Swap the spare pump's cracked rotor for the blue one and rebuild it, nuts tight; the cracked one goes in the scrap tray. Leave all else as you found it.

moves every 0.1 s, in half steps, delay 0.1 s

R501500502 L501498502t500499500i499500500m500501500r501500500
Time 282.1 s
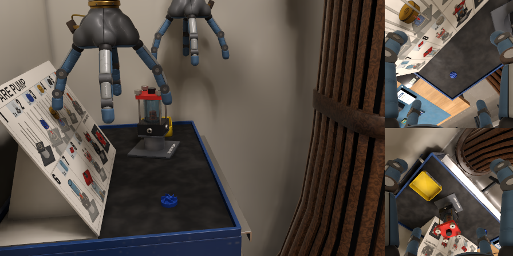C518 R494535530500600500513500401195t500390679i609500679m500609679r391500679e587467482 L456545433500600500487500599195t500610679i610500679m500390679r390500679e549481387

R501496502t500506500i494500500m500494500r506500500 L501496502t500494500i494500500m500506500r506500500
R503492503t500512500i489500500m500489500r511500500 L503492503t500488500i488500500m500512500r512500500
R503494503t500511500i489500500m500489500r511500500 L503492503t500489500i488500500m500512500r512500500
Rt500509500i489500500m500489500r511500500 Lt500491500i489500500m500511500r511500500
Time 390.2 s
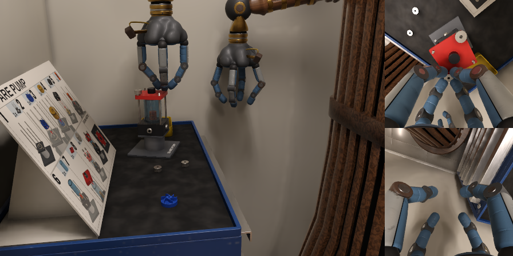C518 R532572542500600500405500533066t500457679i542500679m500542679r458500679e632472539 L477550501500600500401500484013t500516679i517500679m500483679r484501678e481433409

L504498499500400500500
L504498499500400500500
L504498499500400500500e524540488
L504498499500400500500
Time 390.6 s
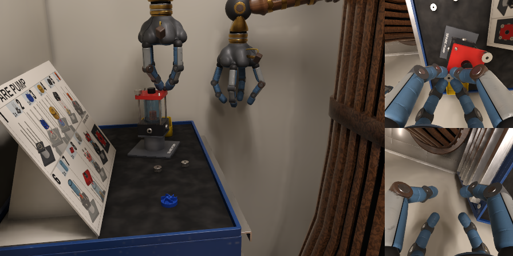C518 R532572542500600500405500533066t500457679i542500679m500542679r458500679e632472539 L477550501500600500441500419013t500516679i516500679m499483679r484501678e486441405

L504498499500398500500e527540491
L504498499500398500500
L504498499499398502500
L504498499499396502500e536544495
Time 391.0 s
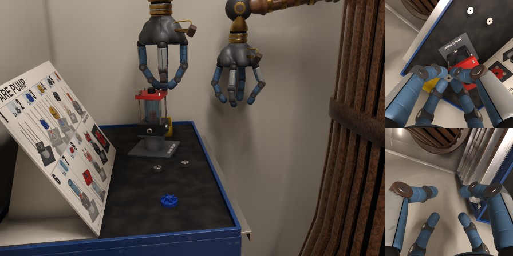C518 R532572542500600500405500533066t500457679i542500679m500542679r458500679e632472539 L477550501501600500514500401013t500516679i516500679m499483679r483501679e492450403

L504498499500394500500
L502498499500394500500m502514492e539544500
L502498499500394500500
L502498499499394502500e544542506
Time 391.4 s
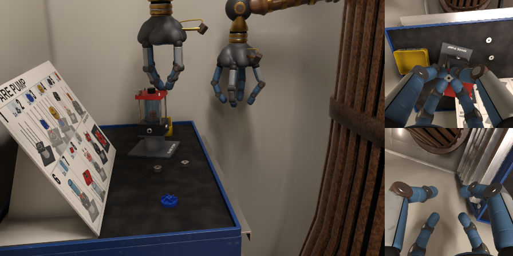C518 R532572542500600500405500533066t500457679i542500679m500542679r458500679e632472539 L477550501501600500587499450013t500516679i516500679m500483679r484501679e503463402

L502498499499392502500
L502498499499390502500e547540511
L502498499499390502500
L502498499499390502500e548536515
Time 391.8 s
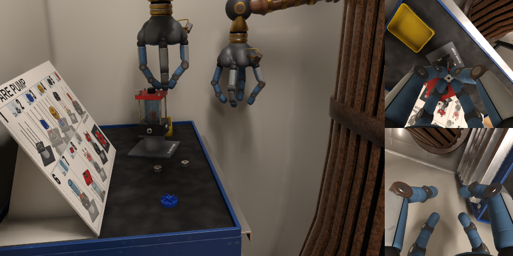C518 R532572543500600500405500533066t500457679i542500679m500542679r458500679e632472539 L477550501501600500598499521013t500516679i516500679m500483679r484500679e511470404

L502496499501388502500
L504494499499392502500e545530518
L503494497500428500500
L502498499499472502500
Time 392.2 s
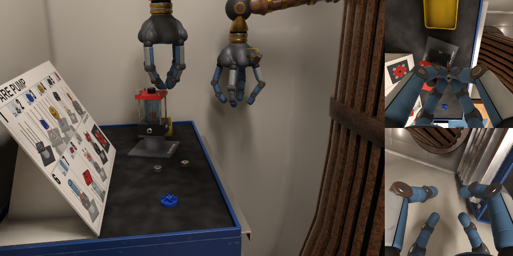C518 R532572542500600500405500533066t500457679i542500679m500542679r458500679e632472539 L477550501501600500553500585013t500516679i516500679m500483679r484501678e522477407

hold
Lt500492496i489501495m501510495r510500495
L502496499500504500500i490501495
L502480499500520500500
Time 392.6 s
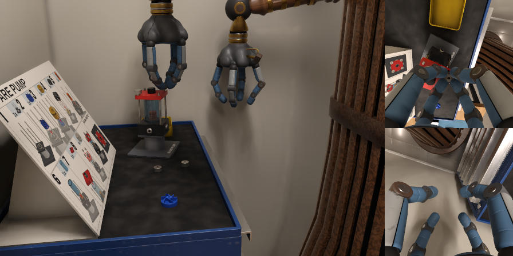C518 R532572542500600500405500533066t500457679i542500679m500542679r458500679e632472539 L477550501500600500548500588013t500516679i517500679m500483679r483501679e523478408

L501464496502542501500i489501494
L497460481502566501500t500491495i487501493m501512494r511500494e467478468
L496466462500584500500t500490495i486501492m501513493r513500493e459472452
L489478439498592499500t500489494i485501491m501515492r514500492e463470438
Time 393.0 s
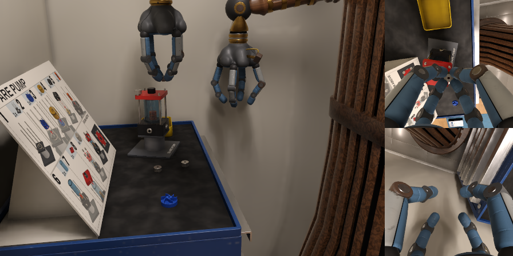C518 R532572543500600500405500533066t500457679i542500679m500542679r458500679e632472539 L476543499499600500578500563013t500516679i517500679m500483679r483501679e519476404

L487492426499596498500e468470427
L484498419501598498500e469464421
L485498417501598498500i485501492e468458419
L485500417499598498500e465450420
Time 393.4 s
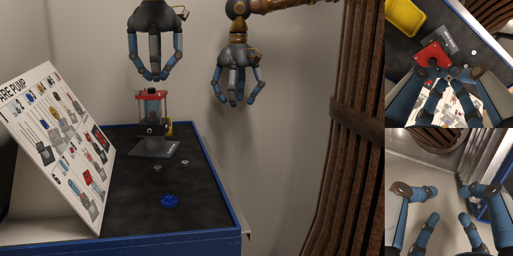C518 R532572542500600500405500533066t500457679i542500679m500542679r458500679e632472539 L473541484499600501600501495013t500516679i516500679m500483679r484501678e513469389

L485502417498598499500e465446422
L483514417498594499500e472444426
L483544417499586498500e484454438
L484576421501570498500e496474453
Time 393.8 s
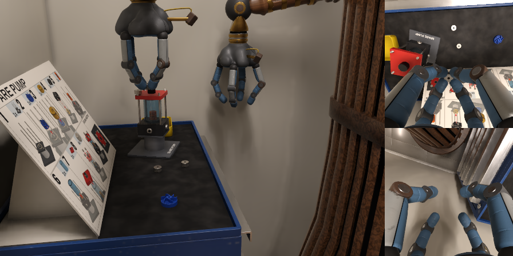C518 R532572542500600500405500533066t500457679i542500679m500542679r458500679e632472539 L469544466499600500571501430013t500516679i516500679m500483679r484501678e506458371

L489606439500538500500e511504480
L495620457500512500500e523526508
L497622466e525534521
L497610472e522534525
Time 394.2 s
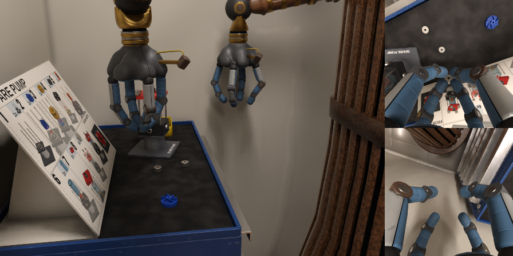C518 R532572542500600500405500533066t500457679i542500679m500542679r458500679e632472539 L466568453501600500551500414013t500516679i516500679m500483679r484501678e508458366

L499584481
L499560487
L502544494
L503536497
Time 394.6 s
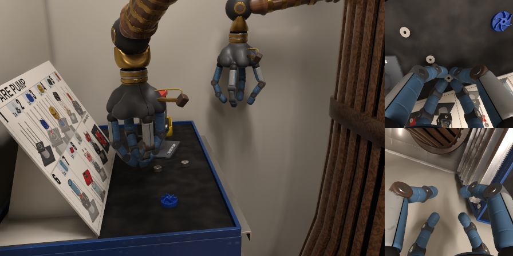C518 R532572542500600500405500533066t500457679i542500679m500542679r458500679e632472539 L465586449501600500551500414013t500516679i516500679m500483679r484501678e512464371

L502534499
L502530499t500493496i490501495m501510495r509500495
Lt500498499i498500499m500502499r502500499
L502502501t500501500i501500500m500499500r499500500
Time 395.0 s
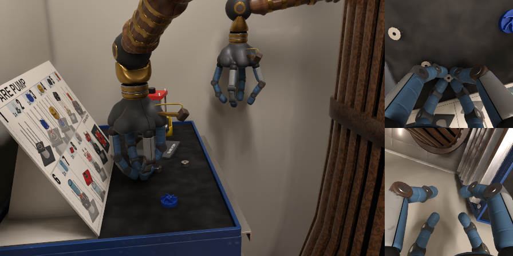C518 R532572542500600500405500533066t500457679i542500679m500542679r458500679e632472539 L466593449500600500551500414013t500516679i517500679m500483679r483501679e514467375

Lt500501500i501500500m500499500r499500500
Lt500502500i502500500m500498500r498500500
Lt500502499i502500499m500498499r498500499
Lt500506499i506500499m500494499r494500499
Lt500505500i505500500m500495500r495500500
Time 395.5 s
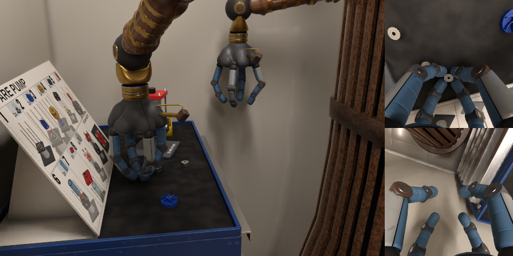C518 R532572542500600500405500533066t500457679i542500679m500542679r458500679e632472539 L465593449500600500551500414018t500519679i519500679m499481679r481501679e514467375

Li504500500
Lm500499500r499499501
hold
hold
L502472499e491488487
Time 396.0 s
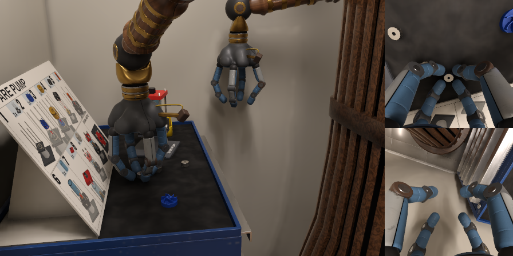C518 R532572542500600500405500533066t500457679i542500679m500542679r458500679e632472539 L465593449500600500551500414027t500524679i524500679m499476679r476500679e514467375

L502442501t500498500i498500500m501502500r502500500e487478472
L500414506t500497498i496500498m501503498r504500498e482472466
L500392516t500498500i498500500m500501500r502500500e477466469
L499376529t500497499i497500499m500503499r504500498e471462476
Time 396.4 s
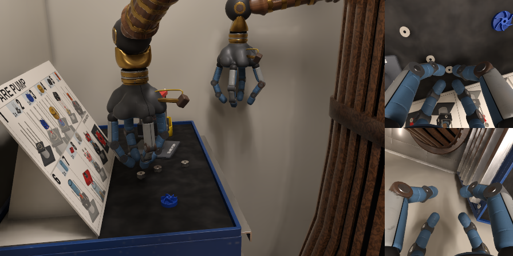C518 R532572542500600500405500533066t500457679i542500679m500542679r458500679e632472539 L465582450500600500552501414025t500522679i523500678m500478678r478500679e512463370

L496372536t500495498i492500497m500508497r508500496e464460486
L495374540499512498500t500501501i500500501m500500501r499500501e455454498
L494384544499530498500e448448509
L497416551500560500500e440442523
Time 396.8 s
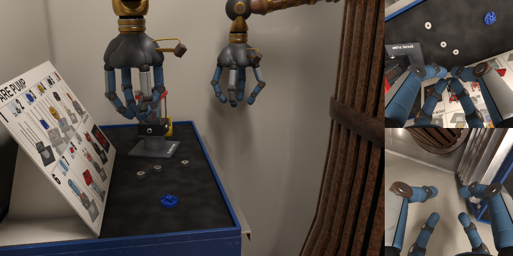C518 R532572542500600500405500533066t500457679i542500679m500542679r458500679e632472539 L464555457500600500549500413016t500518677i517500677m500483676r483500676e504454366

L496446553500588500500t500501500e436438537
L497470551501604498500r499500500e440440546
L495486548501606498500i501500500e447446550
L497494543500604500500e455452550
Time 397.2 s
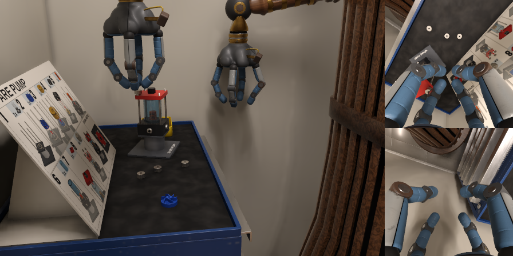C518 R532572542500600500405500533066t500457679i542500679m500542679r458500679e632472539 L463542468500600500490500400023t500522679i521500679m500479679r479500679e492441373

L497496541500604500500e462456548
L498498539502600501500e469460547
L498498537502598501500e473464547
L496498536502598501500e477468548
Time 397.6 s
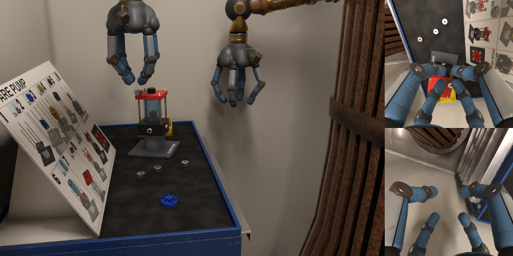C518 R532572542500600500405500533066t500457679i542500679m500542679r458500679e632472539 L462541479500600500417500444023t500521679i522500679m500479679r478500679e481429387

L498498537500598500500e480474551
L497500534500596500500e483474547
L498504531502594501500e481466549
L498508522502592501500e484468543
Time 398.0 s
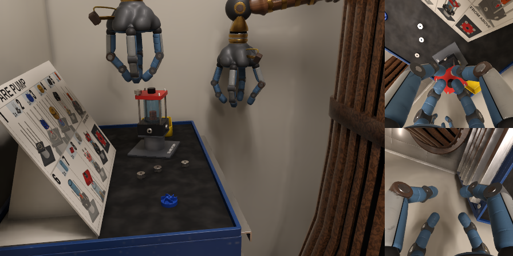C518 R532572542500600500405500533066t500457679i542500679m500542679r458500679e632472539 L461542486501600500400501506023t500521679i522500679m500479679r478500679e478424395

L501518511502586501500e493486533
L503522503502572501500e499498520
L502514499501544502500
L503504497500518500500
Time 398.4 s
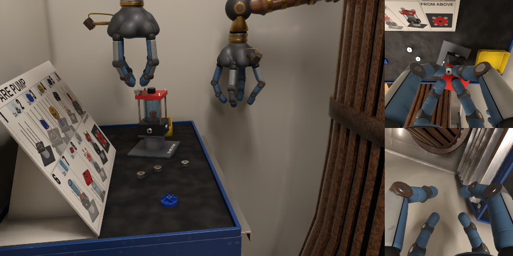C518 R532572543500600500405500533066t500457679i542500679m500542679r458500679e632472539 L460545490501600500424500564023t500521679i522500679m500479679r478500679e476420403

L503500497500506500500
hold
hold
L502508499
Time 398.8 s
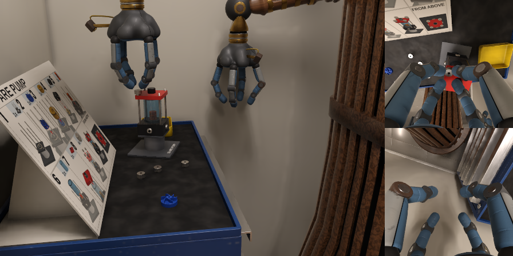C518 R532572542500600500405500533066t500457679i542500679m500542679r458500679e632472539 L460546490500600500430500571023t500521679i522500679m500479679r478500679e476420403

L502518499
L503520497
L503516497500498500500t500498500i497500500m500503500r503500500
L505510497500496500500t500496500i495500500m500505500r505500500
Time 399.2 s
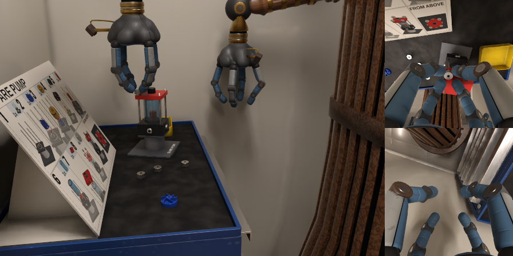C518 R532572543500600500405500533066t500457679i542500679m500542679r458500679e632472539 L460550490500600500429500571023t500521679i522500679m500479679r478500679e477422404

L504504499500494500500t500496500i495500500
Lt500495500i494500500m500505500r497500501
Lt500499500i497500499m500502499r500499500
Lt500496497i492500495m500508495r506500497
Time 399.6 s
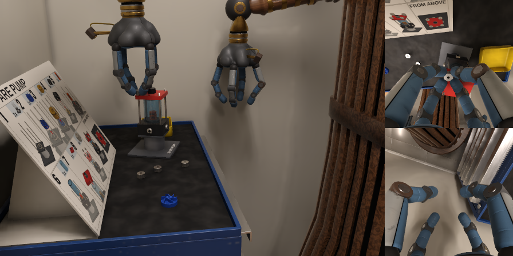C518 R532572542500600500405500533066t500457679i542500679m500542679r458500679e632472539 L460551490501600500427500569016t500518679i519500680m500482680r483500678e477424404

Lt500493495i487500492m500513492r512500494
L503500497499494502500t500491494i485500491m500515491r514500492
L503498497499460502500e503506497
L502498499500422500500
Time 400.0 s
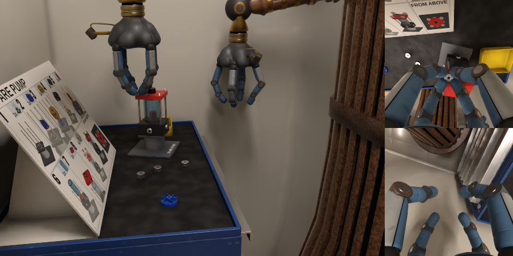C518 R532572543500600500405500533066t500457679i542500679m500542679r458500679e632472539 L460551490500600500423500564014t500517678i517500679m500484678r484500677e477424404

L501498498500406500500t500492496m499513493r513500493e509522488
L501498496500402500500
L503498497500402500500e511524489
L503498497499402502500
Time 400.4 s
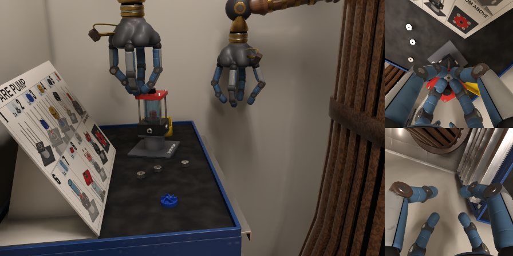C518 R532572542500600500405500533066t500457679i542500679m500542679r458500679e632472539 L460551490501600500400501498013t500517678i517501679m501484678r484500677e479428402

L503498497499404502500
L503498497500404500500e515528490
L503498497500402500500i485498492m497513493r513502493
L503498497500402500500e517530492
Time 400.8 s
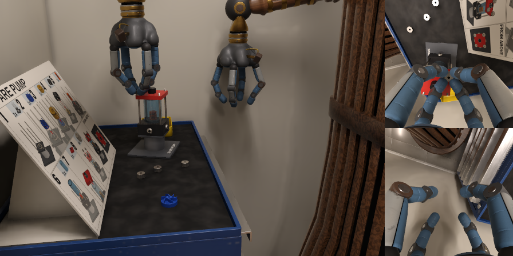C518 R532572543500600500405500533066t500457679i542500679m500542679r458500679e632472539 L460551490500600500427500431013t500517678i517501679m501484678r484499677e483434399

L504498499500400500500
L504498499500398500500e520534495
L502498499500398500500
L502498499500400500500
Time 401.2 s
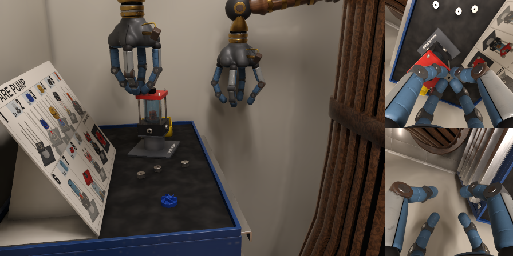C518 R532572542500600500405500533066t500457679i542500679m500542679r458500679e632472539 L460551490500600500496500400013t500517678i517500679m500484678r484500677e487442397

L504498499500400500500e524534496
L504498499499398502500
L504498499499398502500
L502498499500398500500i486497492e529536501
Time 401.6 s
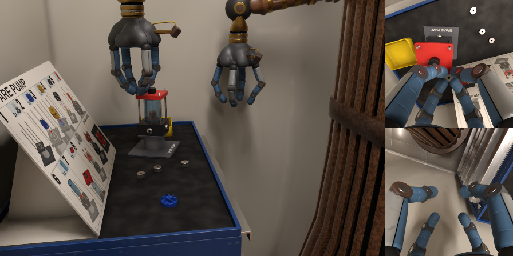C518 R532572542500600500405500533066t500457679i542500679m500542679r458500679e632472539 L460551490500600500567500425013t500517678i517500679m500484678r484500678e493450395

L502498499500398500500
L504498499500396500500e532538504
L504498499500394500500
L502498499499394502500e537538510
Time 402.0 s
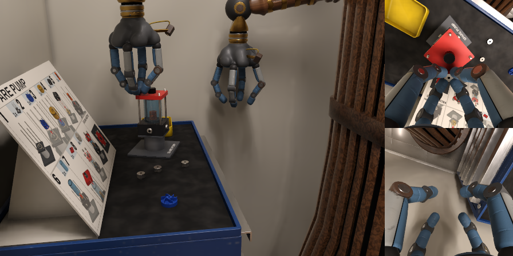C518 R532572542500600500405500533066t500457679i542500679m500542679r458500679e632472539 L460551490501600500600499495013t500517678i517500679m499484678r484501678e500458396

L502498499499396502500
L502498499499396502500e538534514
L502498499499394502500i487499493m499512493
L502498499499394502500t500496498i494499497m499506497r506501497e537532516
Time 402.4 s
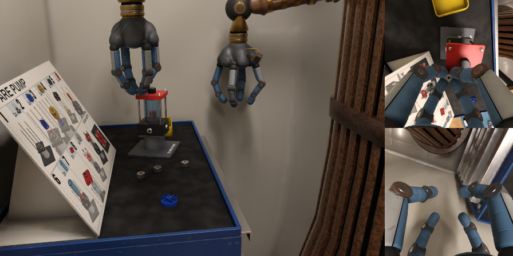C518 R532572542500600500405500533066t500457679i542500679m500542679r458500679e632472539 L460551490500600500573500568013t500517678i517500679m499484678r484501678e508467398

L502498499500394500500t500501500i500499500m500499500r499500500
L502496499500434500500i501500500
L502492499501520502500t500501500i501500500m500499500r499500500e489492493
L502490499501584502500t500502500i502500500m500499500r498500500e464472480
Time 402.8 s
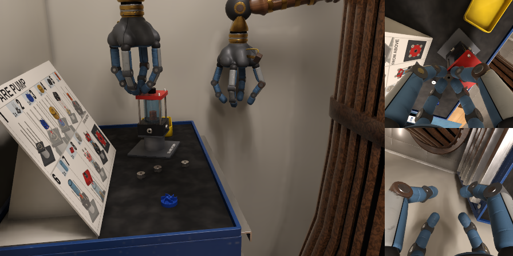C518 R532572543500600500405500533066t500457679i542500679m500542679r458500679e632472539 L460550490501600500525500597017t500518678i519499679m500481679r482500678e516473402

L502490499499606502500t500503499i503500499m500498499r497500499e456464480
L502492499500608500500t500503499m500497499r496500499e457462482
L503494497501606498500t500503500i504500500m500496500r497500500e459460485
L502496499501606498500t500502501r497500501
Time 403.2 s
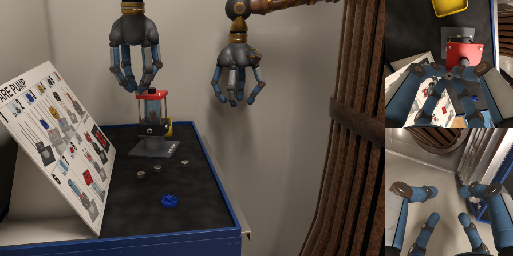C518 R532572542500600500405500533066t500457679i542500679m500542679r458500679e632472539 L460549490500600500591500542023t500522677i522500678m499479678r479501677e505464397

L502498499500606500500t500502501e459460491
L502498499500606500500
L503498497501606498500m501499500r499499501e462458494
L502498499501604498500
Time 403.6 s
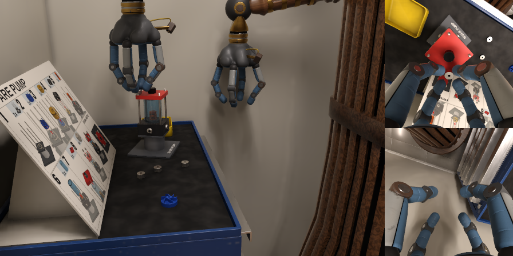C518 R532572543500600500405500533066t500457679i542500679m500542679r458500679e632472539 L460549490499600500596500472026t500523678i523500679m499477679r477501678e499458395

L502498499500602500500e467458499
L502498499500602500500
L503496497501602498500e470458502
L503498497501600498500
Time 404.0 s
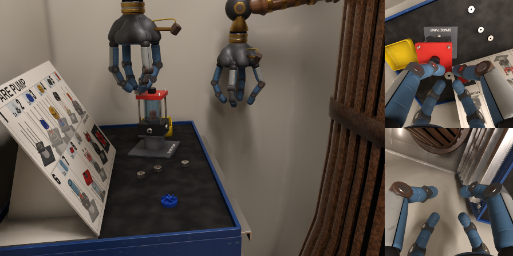C518 R532572542500600500405500533066t500457679i542500679m500542679r458500679e632472539 L460549490500600500548500412027t500523678i523499679m500477678r476500679e492449395

L502498499500600500500e475462508
L502498499500600500500
L502496499500600500500e477462508
L503498497500598500500
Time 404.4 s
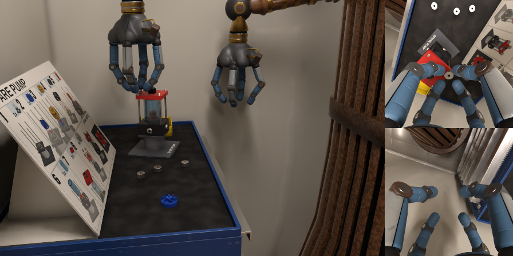C518 R532572542500600500405500533066t500457679i542500679m500542679r458500679e632472539 L460549490500600500473500404027t500523678i523499679m500477678r476500679e486440396

L502498499500598500500
L502498499501598498500e482468512
L502498499500598500500
L501498496500596500500e484468512
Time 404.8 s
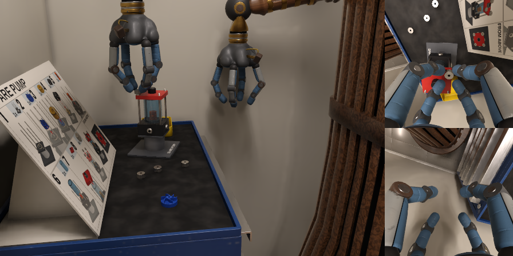C518 R532572542500600500405500533066t500457679i542500679m500542679r458500679e632472539 L460549490500600500415500448027t500523678i523499679m500477678r476500679e482433399

L505498497500596500500
L502500499500598500500
L502504499500598500500t500497500i497500500m500503500r503500500e490476516
L502506499502596501500t500496500i495501500m500504500r505500500e487470519
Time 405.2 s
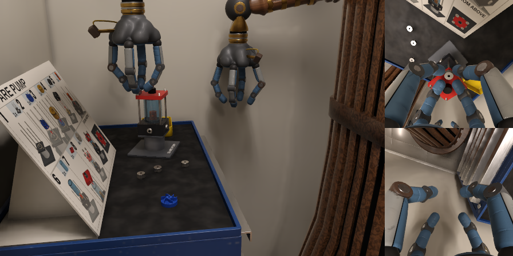C518 R532572542500600500405500533066t500457679i542500679m500542679r458500679e632472539 L460549490500600500402500520027t500523678i523500679m500477678r476500679e479427401

L502506499502594501500t500496500m500504500r505500500e487470524
L503504497500568500500t500496500i495500500m500505500r505500500
L503500497500530500500t500496500i495500500m500505500r505500500
Lt500496500i495500500m500505500r501500500
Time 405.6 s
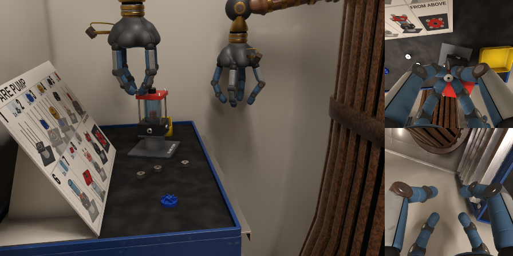C518 R532572543500600500405500533066t500457679i542500679m500542679r458500679e632472539 L460551490500600500429500570018t500518679i518500679m500481679r482500679e477421405

Lt500498500i499500499m500499499
Lt500497498i493500496m500506497r507500496
L502500499500474500500t500493496i488499493m500511494r514500493e511530489
L502500499500434500500t500490494i484499491m500516492r517500491
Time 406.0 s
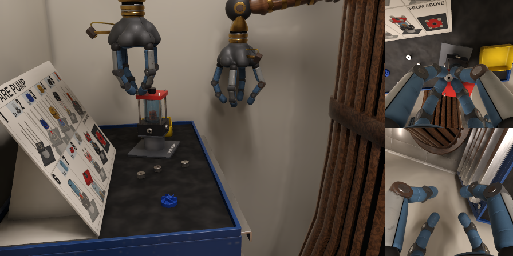C518 R532572542500600500405500533066t500457679i542500679m500542679r458500679e632472539 L460551490500600500428500569015t500517679i517500679m500482679r482500679e477421405

L503498497500408500500t500491495
L503498497500402500500m499514492
L502498499500402500500
L502498499500402500500e513528491
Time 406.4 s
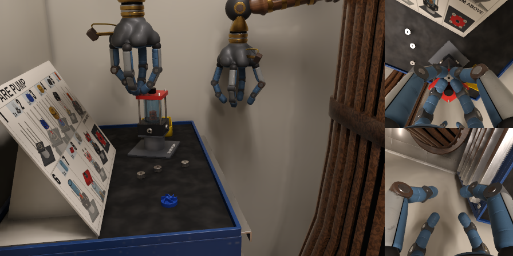C518 R532572542500600500405500533066t500457679i542500679m500542679r458500679e632472539 L460551490500600500400500509013t500516678i516500679m500483678r484501679e480430401

L502498499500402500500r515499492
L502498499499402502500
L502498499499402502500e517528492
L502498499500402500500
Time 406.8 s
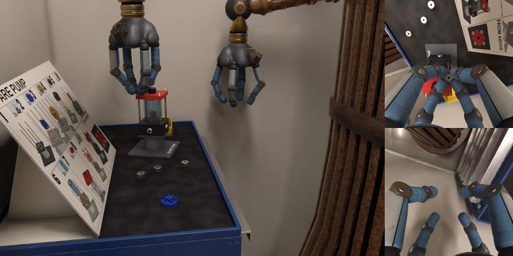C518 R532572542500600500405500533066t500457679i542500679m500542679r458500679e632472539 L460551490500600500421500438013t500516678i517500679m500483678r484501679e484437398

L502498499500400500500
L502498499500400500500e522534494
L502498499500398500500
L502498499500398500500e524534496
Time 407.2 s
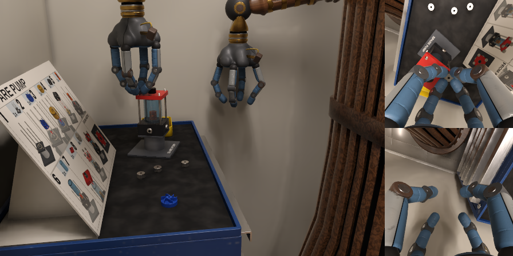C518 R532572542500600500405500533066t500457679i542500679m500542679r458500679e632472539 L460551490500600500486500401013t500516678i517500679m500483678r484501679e488444396

L502498499500398500500
L502498499499398502500e527536499
L502498499499398502500
L502498499500398500500
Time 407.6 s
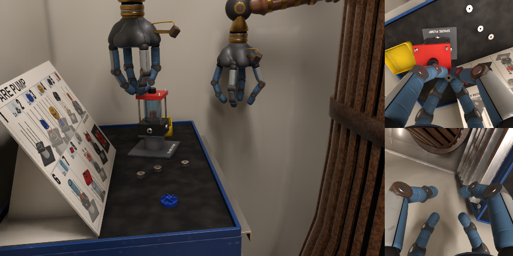C518 R532572542500600500405500533066t500457679i542500679m500542679r458500679e632472539 L460551490500600500560500420013t500516678i517500679m500483678r484501679e494452395

L502498499500398500500e532536504
L502498499499396502500
L502498499499396502500e535536507
L502498499500394500500t500491495i485500492m501513493
